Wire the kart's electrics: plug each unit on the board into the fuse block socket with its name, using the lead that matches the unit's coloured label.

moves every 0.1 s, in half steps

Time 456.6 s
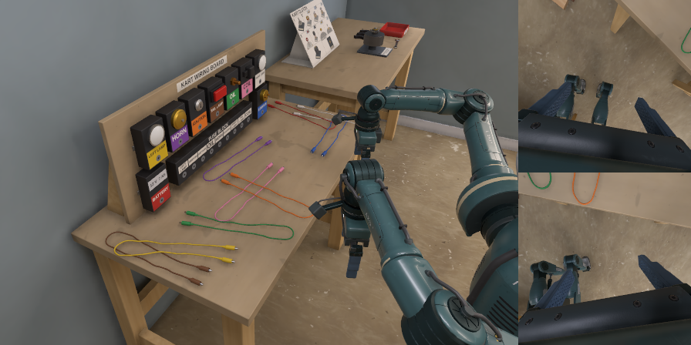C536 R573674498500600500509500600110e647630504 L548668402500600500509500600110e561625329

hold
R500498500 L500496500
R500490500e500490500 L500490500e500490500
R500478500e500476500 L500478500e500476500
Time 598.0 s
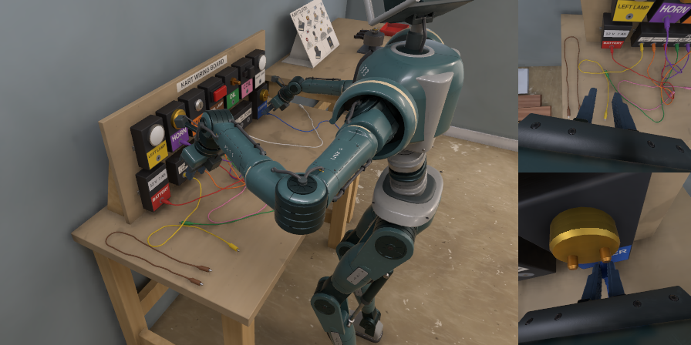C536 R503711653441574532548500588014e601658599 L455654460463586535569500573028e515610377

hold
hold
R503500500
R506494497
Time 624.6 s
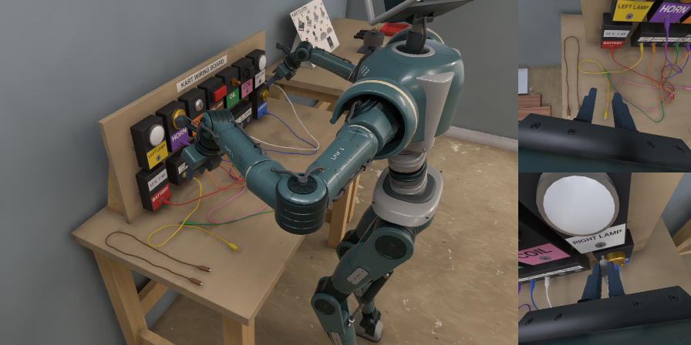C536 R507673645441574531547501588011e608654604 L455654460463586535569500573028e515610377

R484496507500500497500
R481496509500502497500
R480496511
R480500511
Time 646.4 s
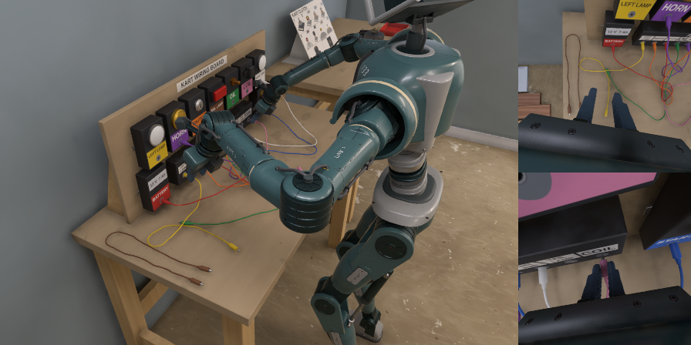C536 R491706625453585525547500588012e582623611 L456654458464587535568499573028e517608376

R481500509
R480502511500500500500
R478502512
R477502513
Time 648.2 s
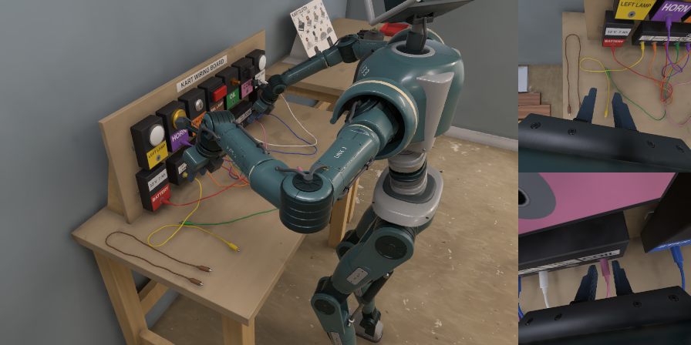C536 R489706626454585525547500588028e581624610 L456654458464587535568499573028e517608376

L499502499
R504494499 L493510498500508500500
R510484496 L486522497500518500500
R517466495e517474515 L476542495500536500500
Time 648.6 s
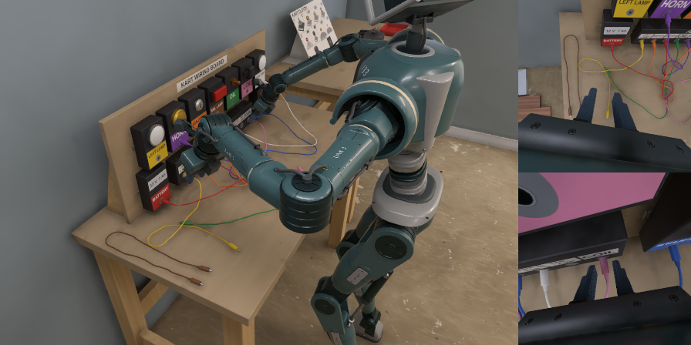C536 R490704625454585525547500588028e582623611 L455656458466587537572499569028e517608376

R523450492500498500500 L466558491501552501500
R531430492 L461570488501564501500
R537414493500496500500 L461574485501572501500
R540400496501494499500 L472570485501578501500
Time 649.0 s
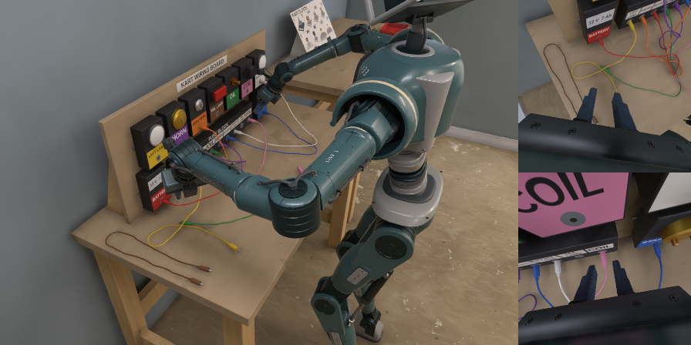C536 R496691623453585524546500589028e590615616 L447670456484586548594499533028e512615380

R544394497501494499500e560448520 L484562483503580503500
R554398499499492499500e569454518 L498550480503580500500
R565412499499490499500e582464514 L509540478501580501500
R582434497500488497500e594478510 L515536478501580501500
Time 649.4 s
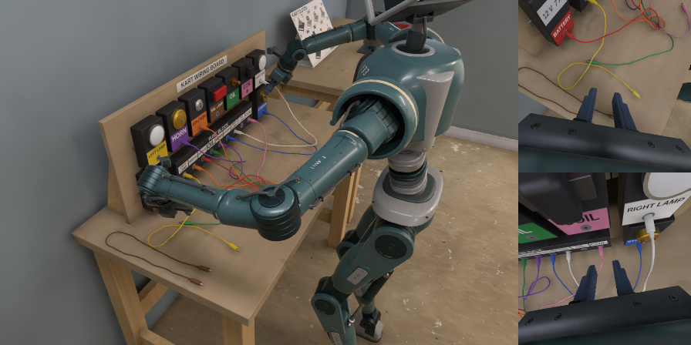C536 R507670622452585521541500591028e605606619 L446681452513585551597499477028e505625389

R598452496500486497500e605486503 L515538478501582501500
R608464495500484497500 L513538476500580500500
R611464495500484497500 L514536474500580500500
R601464496500486497500 L514534471500580500500
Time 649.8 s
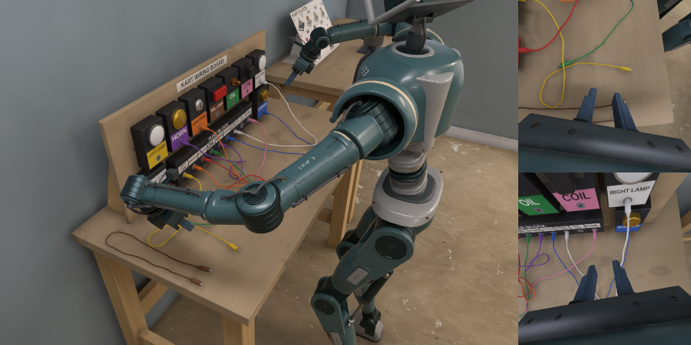C536 R528661620452586516531500595028e629605618 L448689447538585536569500427028e497631401

R585462497499488499500 L511536471500580500500
R561468498499490499500 L508538471500580500500e473504556
R540478498500494497500 L508538471500578500500e477502549
R518488499500496497500 L506540472501568499500e486506541
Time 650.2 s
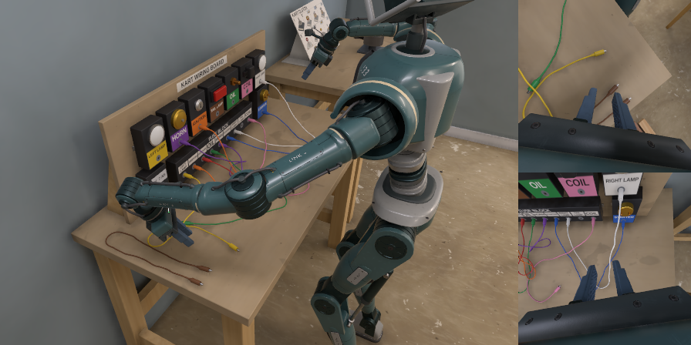C536 R542654619451586512525500597028e643607614 L450696440552585510518500402028e492633413

R506496500 L508544476501556499500
L509546483500540500500
L509544492501524501500
L509534495
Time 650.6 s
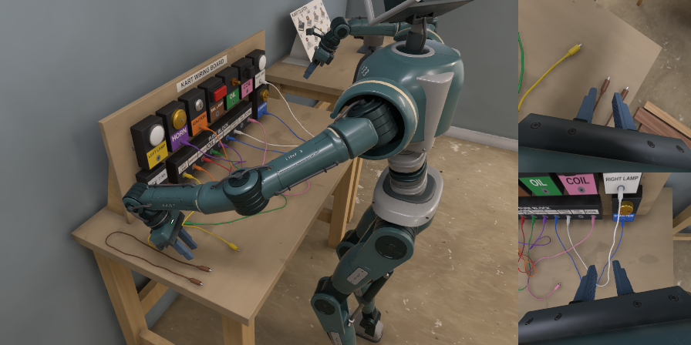C536 R543654619452587512524500597028e644607614 L452706437553585494488500401028e491636418

L504524499
L501512499499500501500
hold
hold
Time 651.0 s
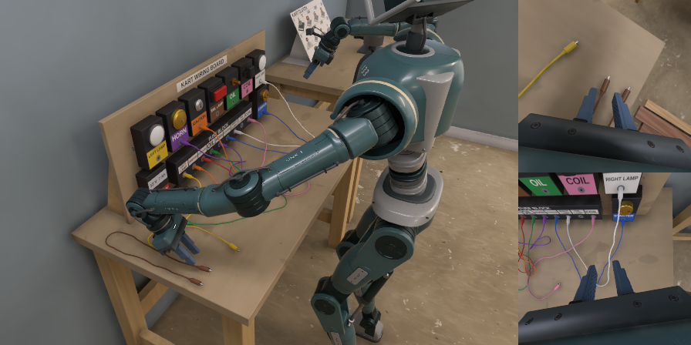C536 R543654619452587512524500597028e644607614 L453709436553585493487500401028e491637418

hold
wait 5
L504508499500500500505
L510518499500502500500
L517530498
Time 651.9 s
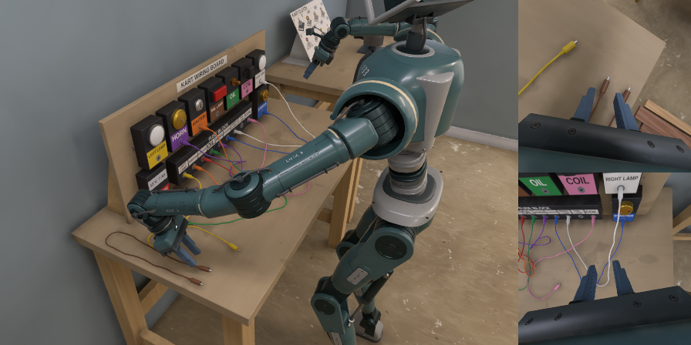C536 R543654619452587512524500597028e644607614 L454711436552585493486500401033e492638417

L520536498500504500500
L521536496
L518530499
L514522498
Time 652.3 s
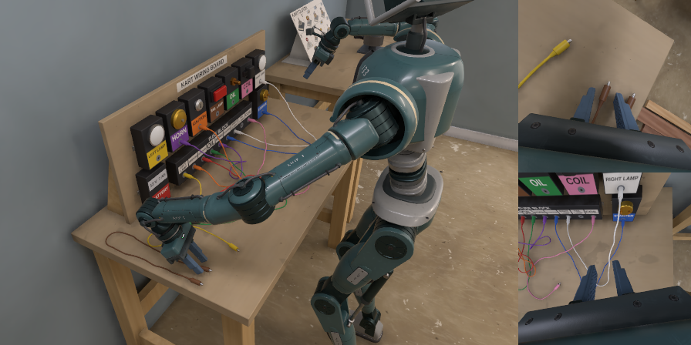C536 R543654619452587512524500597028e644607614 L458718436552585492484500401033e494641416

L510516499
hold
hold
L503504500500500500467
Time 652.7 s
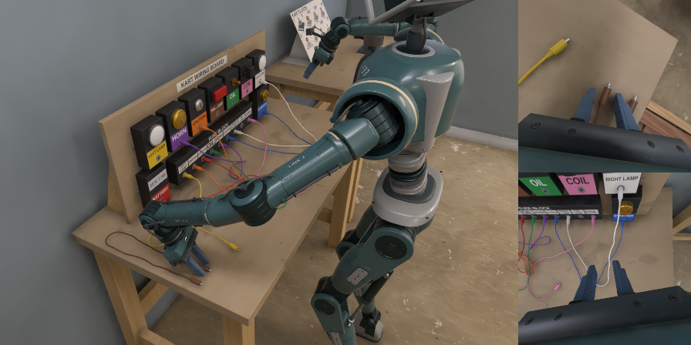C536 R543654619452587512524500597028e644607614 L459719435552585492485500401033e494642416

hold
hold
hold
hold
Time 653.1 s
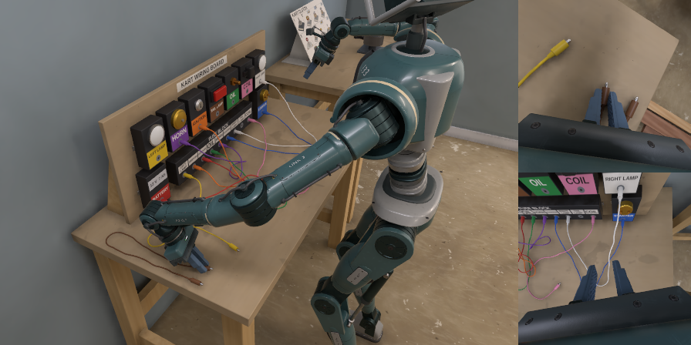C536 R543654619452587512524500597028e644607614 L459719436552585492485501401012e494642415

hold
L500504497499500499500
hold
hold
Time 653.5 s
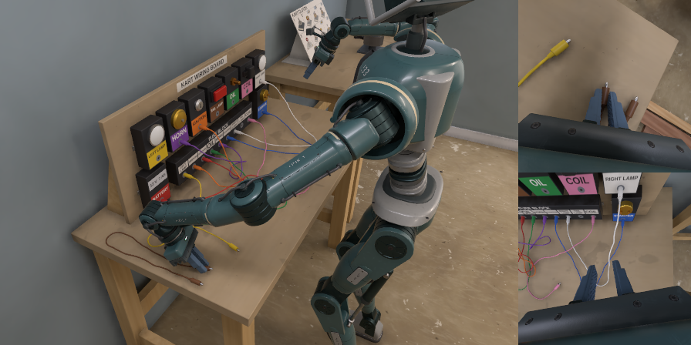C536 R543654619452587512524500597028e644607614 L459719436552585492485500401012e494642416

hold
L500498497
L501488499
L504468502500496500500
L505452506500490500500
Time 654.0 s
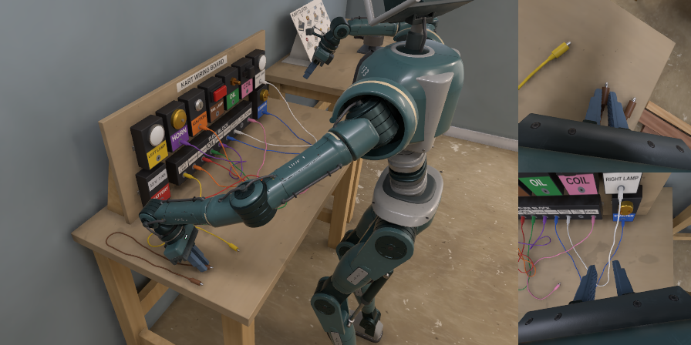C536 R543654619452587512524500597028e644607614 L459716436552585492486500401012e495641413

L511442512500474500500
L518438519500460500500e516470447
L528438526501444499500e526466434
L532440533501432499500
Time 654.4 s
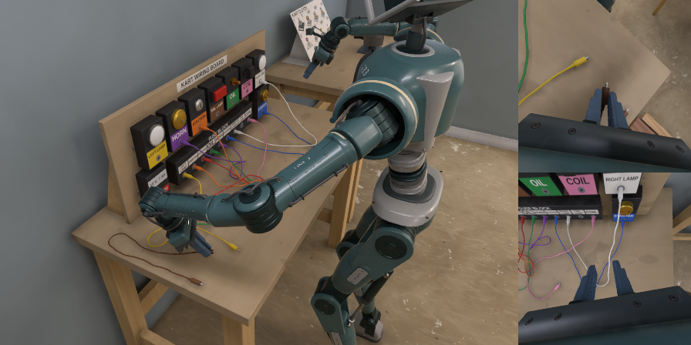C536 R543654619452587512524500597028e644606614 L463704439552585507512500401012e498635402

L533442535500424500500
L531440536500420500500
L530440535500420500500
L530442535501422499500
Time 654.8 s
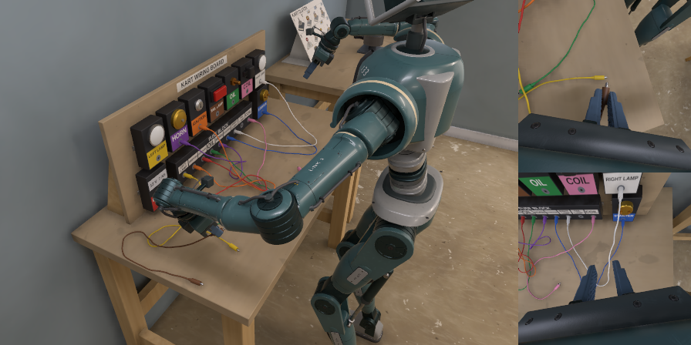C536 R543654619452587512524500597028e644607614 L470691446541585533563500422012e507625386

L527444538501424499500
L523448545500426500500
L517456561500430500500
L510466578500436500500
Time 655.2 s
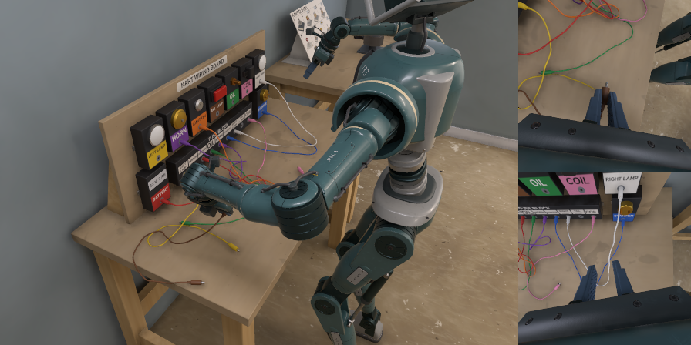C536 R543654619452587512524500597028e644607614 L475680456519585549593500464012e516613377

L504478598500442500500
L501486612500446500500
L499490619500448500500
L498492620500450500500e444566561
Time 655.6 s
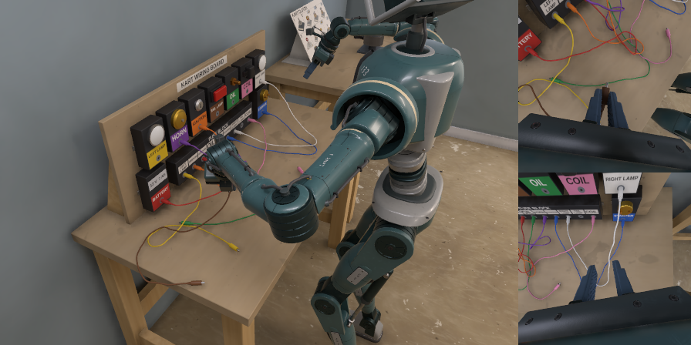C536 R543654619452587512524500597028e644607614 L477677478499585553600500503012e511620382

L498496620500450500500
L498498620500450500500
L501500617500450500500
L499500616500450503500
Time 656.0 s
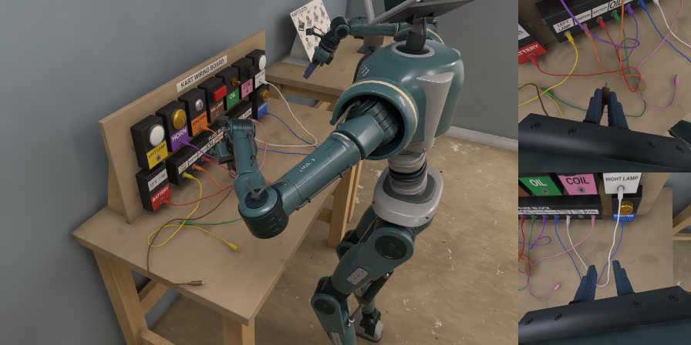C536 R543654619452587512524500597028e644607614 L477676503481585549593499537012e499636402

L499500616500450503500
L499498619500450500500
L501500617500450500500
L501500612500452503500
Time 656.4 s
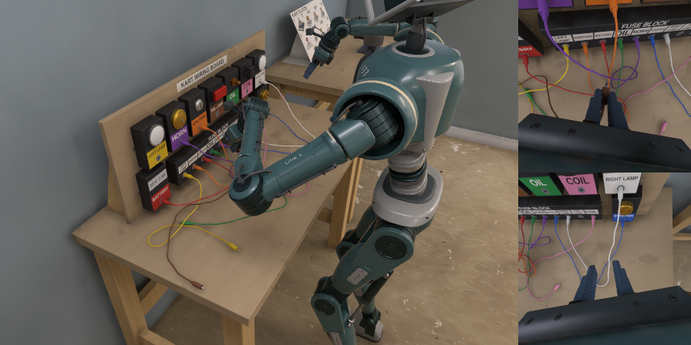C536 R543654619452587512524500597028e644607614 L477676527465585539574500567012e493647432

L503504599500454503500
L503508582500458500500
L503510558500468500500
L502510534501480501500
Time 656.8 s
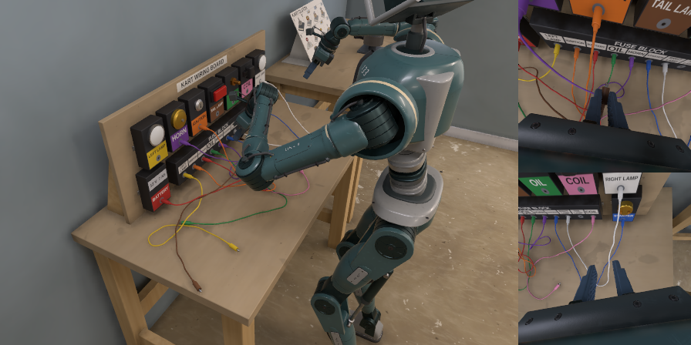C536 R543654619452587512524500597028e644607614 L478677545455585527551500586012e496649457

L501506516501490501500
hold
hold
hold
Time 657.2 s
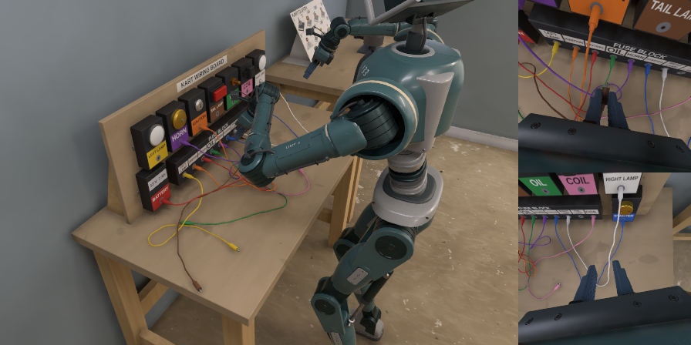C536 R543654619452587512524500597028e644607614 L478678547453585525547500588012e497650460

B500499500
B500497500
B500493500
B500487500
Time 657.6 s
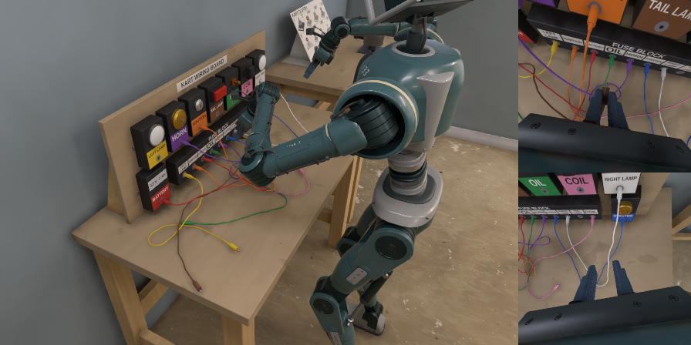C536 R543654620452587512524500597028e644607615 L479678548453585525547500588012e497650461

B500482500
B500478500
B500474500
B500470500
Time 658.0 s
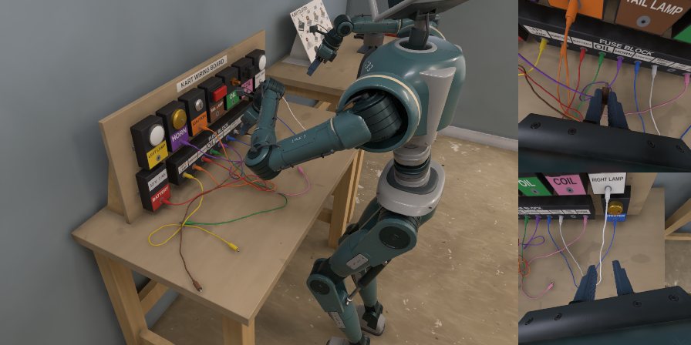C536 R548654628452587512524500597028e649607622 L483678555453585525548500588012e501650469

B500467500
B500465500
B500463500
B500462500
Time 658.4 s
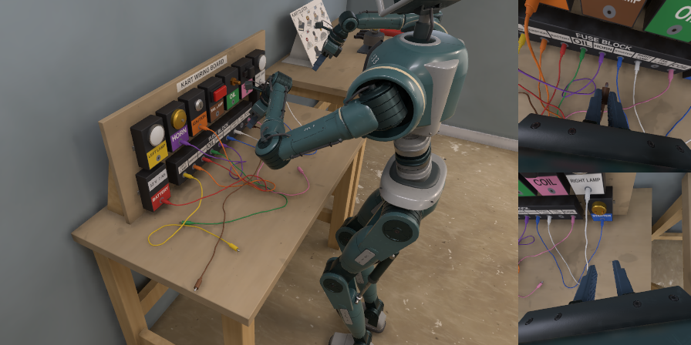C536 R554654641452587512524500597028e655607635 L490678568453585525548500588012e508650482

B500461500
B500462500
B500463500
B500464500
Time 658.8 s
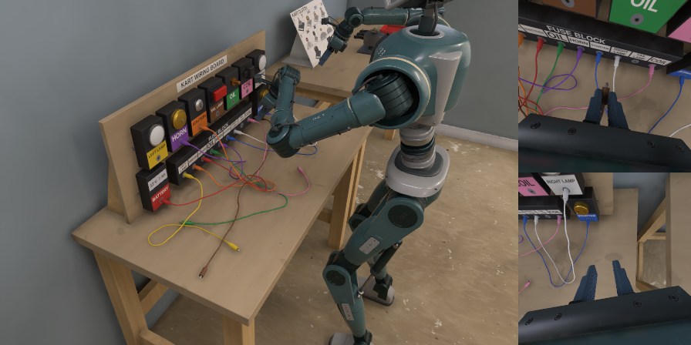C536 R562654655452587512524500597028e663607649 L498678582453585525548500588012e516650496

B500466500
B500469500
B500473500
B500477500
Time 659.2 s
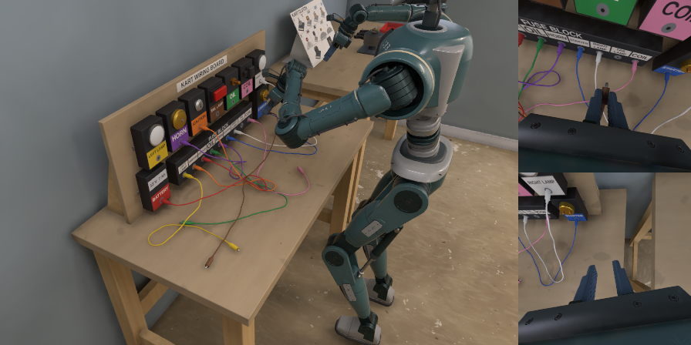C536 R568654667452587512524500597028e669607661 L504678594453585525547500588012e522650507

B500482500
B500486500
B500491500
hold
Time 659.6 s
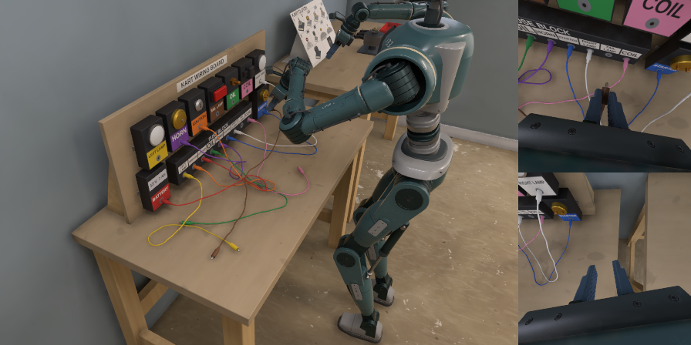C536 R571654672452587512524500597028e672607666 L507678599453585525547500588012e525650513

hold
hold
hold
hold
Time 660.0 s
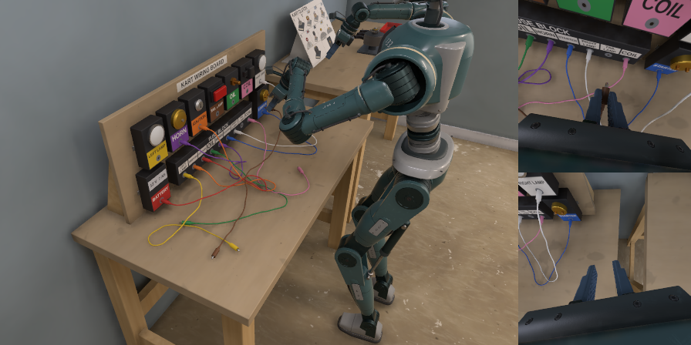C536 R571654672452587512524500597028e672607666 L507678599453585525548500588012e525650513

L491508503
L481518507
L473536512
L467554515
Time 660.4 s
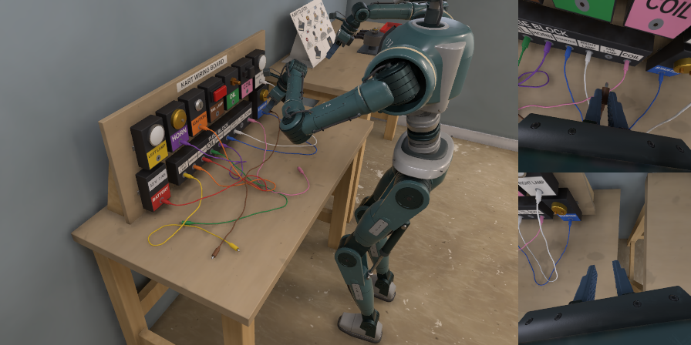C536 R571654672452587512524500597028e672607666 L503682601453585525547500588012e526650513

L467574515
L468584513
L468580513
L466568516
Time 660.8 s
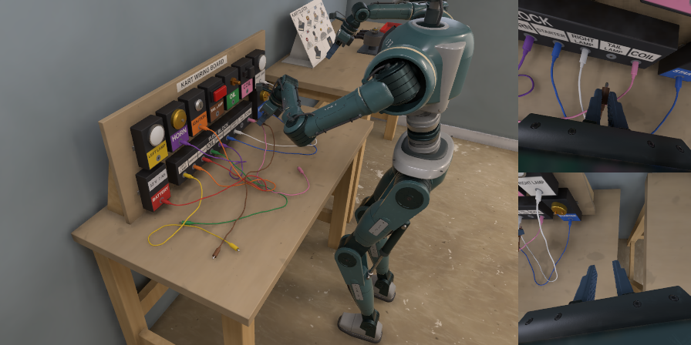C536 R571654672452587512524500597028e672607666 L497698604453585525547500588012e529654515

L463544519
L464524517
L470508515
L481502509
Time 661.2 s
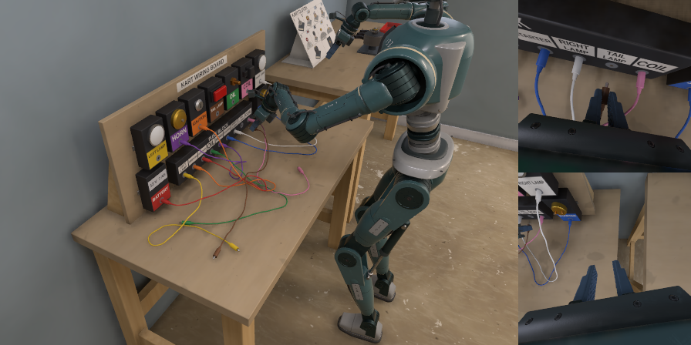C536 R571654672452587512524500597028e672607666 L490704608453585525548500588012e531653520

L490500504
hold
hold
hold
L497500503
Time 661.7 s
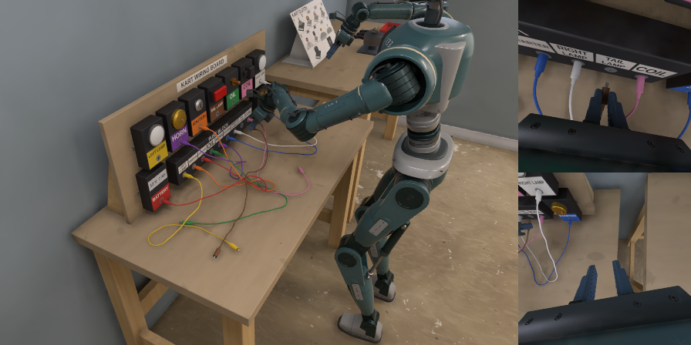C536 R571654672452587512524500597028e672607666 L488704608453585525548500588012e531653521

L494498505e496490507
L488498508
L486498511501500501500
L483498511
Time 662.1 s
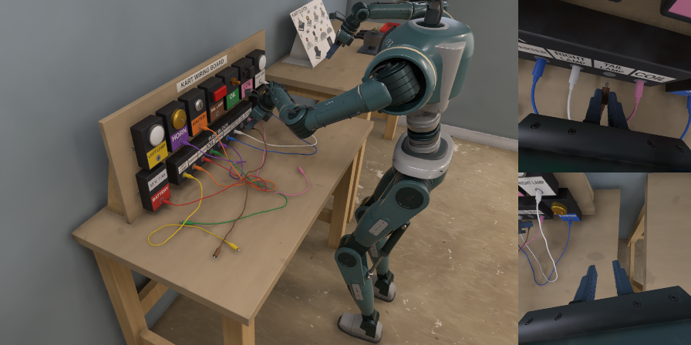C536 R571654672452587512524500597028e672607666 L486704610453585525548500588012e530651523

L481498509
L481500509
L483500511
L481498509
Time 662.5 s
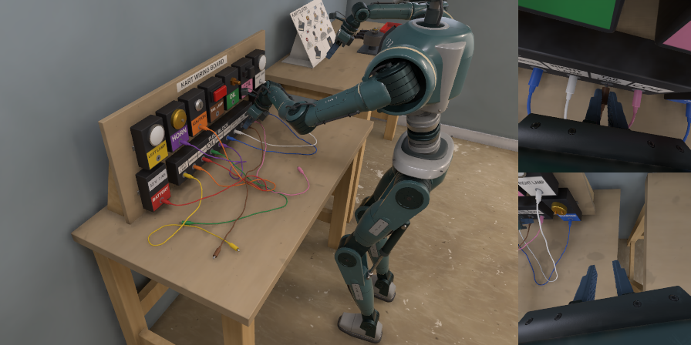C536 R571654672452587512524500597028e672607666 L483704612453585525547500588012e531649527

L480498511
L480498511
L481498509
hold
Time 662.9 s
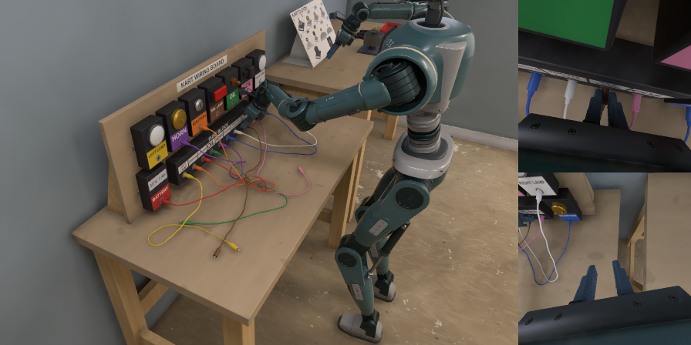C536 R572654672451587512524500597028e672607666 L481704613454585525547500588012e531648529

L483498508
hold
hold
L494498503
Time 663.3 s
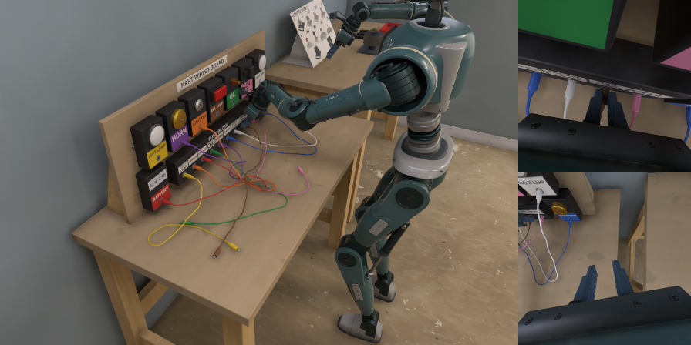C536 R572654672451587512524500597028e672607666 L481704613454585525547500588012e531648529

L504498499
L506498497
hold
hold
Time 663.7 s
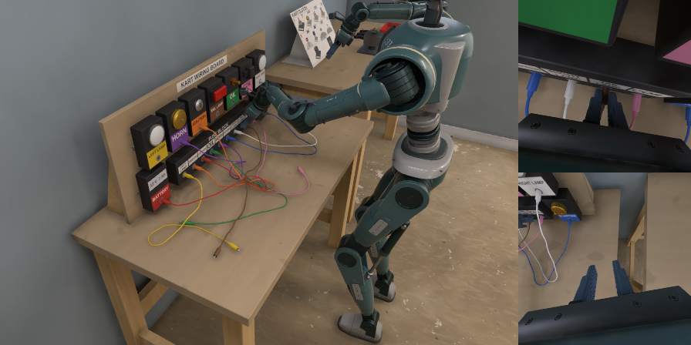C536 R571654672452587512524500597028e672607667 L481704613453584526548500588012e531649527

hold
L504498499499500501516
hold
hold
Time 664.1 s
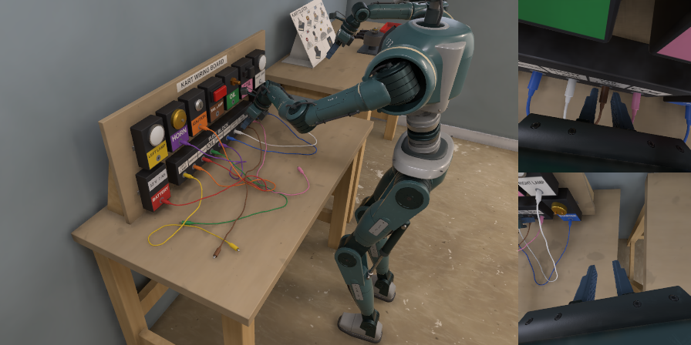C536 R571654672452587512524500597028e672607666 L482704612452584526548500588027e531649527

hold
L501500499
L506494497
L509484495
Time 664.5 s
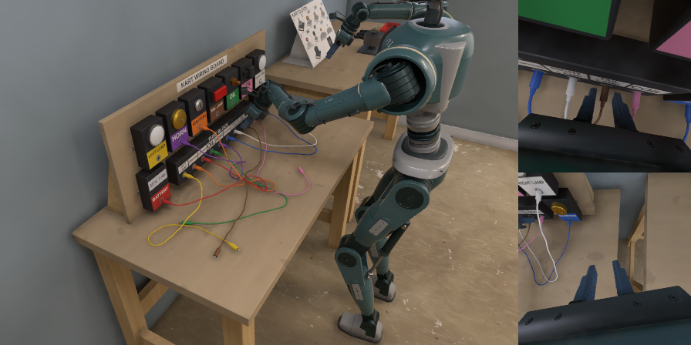C536 R571654672452587512524500597028e672607666 L483703612452584526548500588028e531649527

L514466492
L520448486500504500500
L529432478500508500500e473490454
L531426466501514501500
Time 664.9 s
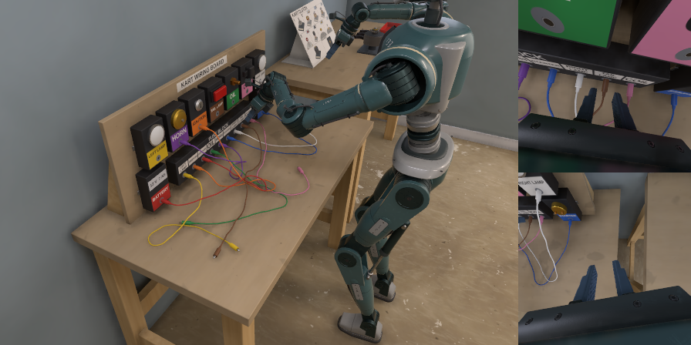C536 R571654672452587512524500597028e672607666 L488691608453584528551500586028e527649520

L540436449501520501500
L547454431503526503500
L556476414504530504500
L562492403505534506500
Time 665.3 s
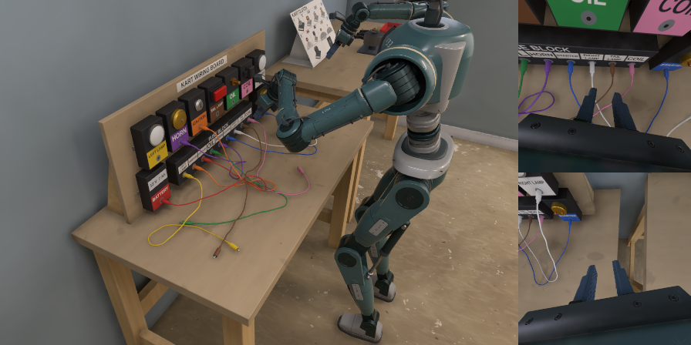C536 R571654672452587512524500597028e672607666 L498683593456581539566500575028e523650501

L567500396505534506500
L568502395506534503500e516486356
L570508399506532503500e524474362
L572516405506530503500
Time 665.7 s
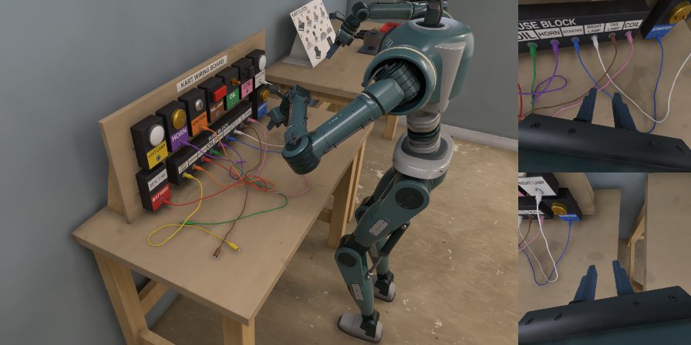C536 R571654672452587512524500597028e672607666 L511683571464578551582500557028e525648471

L575530410506526503500
L579542417504522502500
L580554425504518502500
L581562432501516501500
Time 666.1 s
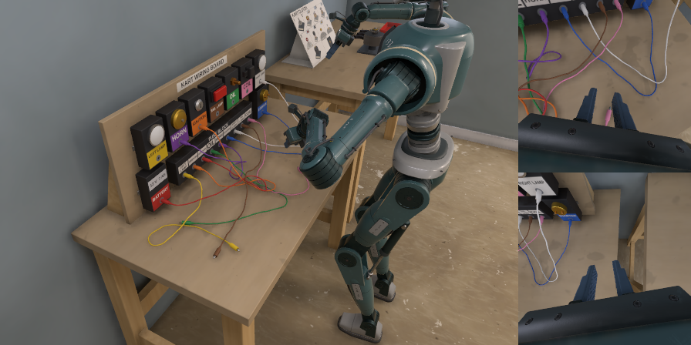C536 R571654672452587512524500597028e672607666 L527693554471575559590500544028e535643449

L571566444501512501500
L558566456503510500500
L536560474
L519550488500504500500
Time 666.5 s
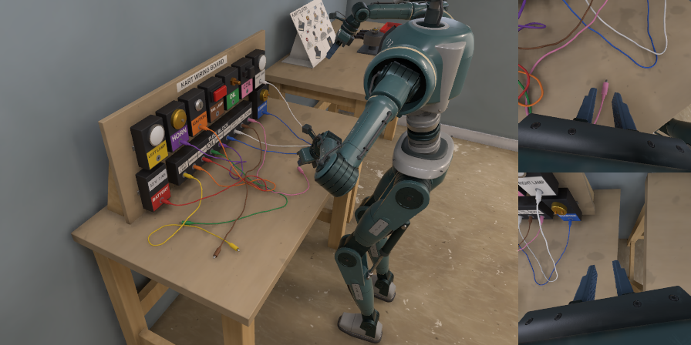C536 R571654672452587512524500597028e672607666 L538705546474574562592500539028e543642441

L507536502
L500522503
L499512501
hold
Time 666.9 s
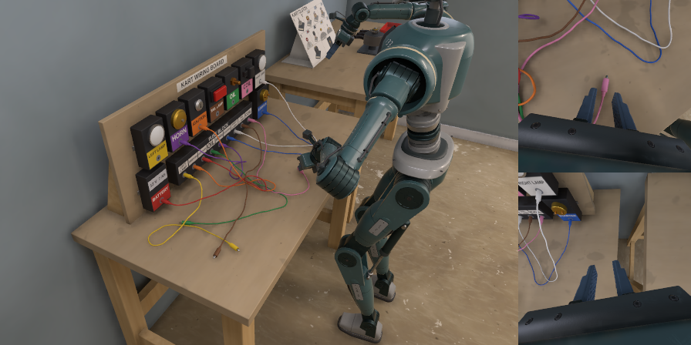C536 R571654672452587512524500597028e672607666 L538710547474574562592500538028e545645441

hold
hold
L495508510
L492518521
L489530527
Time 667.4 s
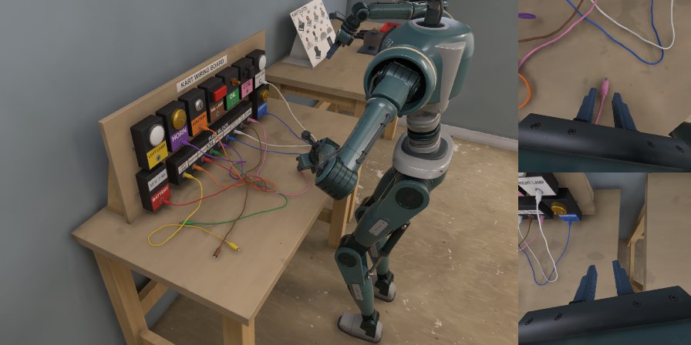C536 R571654672452587512524500597028e672607666 L537712549474574562592500538028e544647443

L489532529e491526531
L491528525e489520527
L492518518e494514517
L496510507e498508507
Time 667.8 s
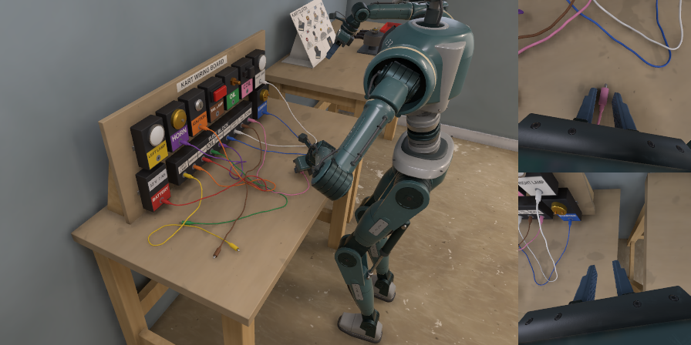C536 R571654672452587512524500597028e672607666 L535717554474574562592500538028e543652449

L499502501e501502501
Le501500499
L500500500500500500472
L500500500
